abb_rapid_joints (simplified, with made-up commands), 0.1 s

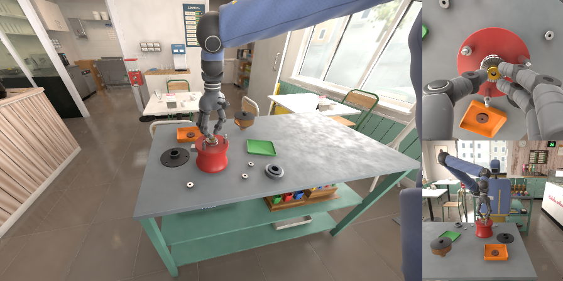R joints 136 26 -118 113 -69 35 55, 667 -84 1017, 0 0 -100, -47 88 0, 14, tips 0 -19 177, 15 17 178, -15 18 178. Torso joints 503. Camera 143 -15 1336, 82 -10 -57, -12 -99 0
MoveAbsJ [135.5,26.4,-117.9,113.1,-69.3,34.7,54.9], v10, fine, tool0;
g_MoveTo 13.8;
Set_thumb [0.0,-18.8,176.7];
Set_index [15.2,17.5,177.6];
Set_middle [-15.2,17.5,178.0];
Set_torso [502.6];

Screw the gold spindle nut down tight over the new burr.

MoveAbsJ [136.9,25.7,-119.8,113.3,-67.0,34.9,31.5], v80, fine, tool0;
Set_thumb [0.0,-18.4,176.8];
Set_index [15.2,17.6,177.6];
Set_middle [-15.2,17.7,177.9];
